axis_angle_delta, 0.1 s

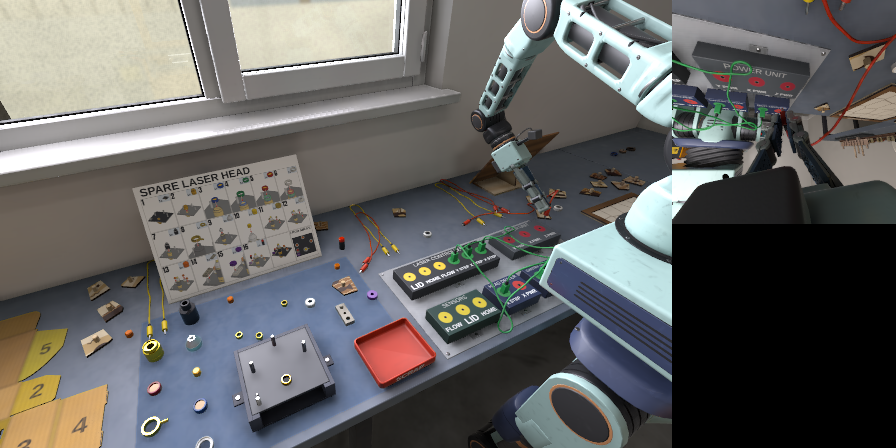R 358 -205 105, -74 -13 -66, 37 -90 -23, 10. Base. Camera -118 592 587, 76 -32 -57, -41 -91 -4

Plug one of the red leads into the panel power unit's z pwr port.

position: 0.3 -0.4 -2.1; rotation: -0.74 -0.23 -0.64 15.0; gripper: 0.0
base: 0.0 0.0 0.0
